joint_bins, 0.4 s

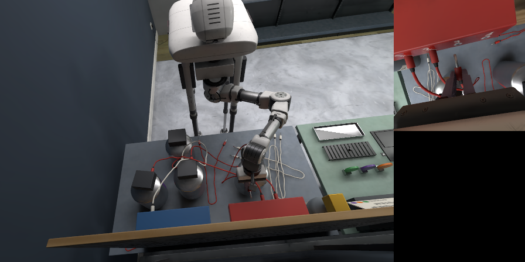R joints -59 102 75 98 -94 -91 -41, 792 77 1077, 27 0 -96, 0 -100 0, 15. Torso joints 639. Base. Camera 1007 -96 1910, -54 -3 -84, 8 99 -9

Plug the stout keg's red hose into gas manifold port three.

136 127 130 122 131 130 130 1 128 128 128 128
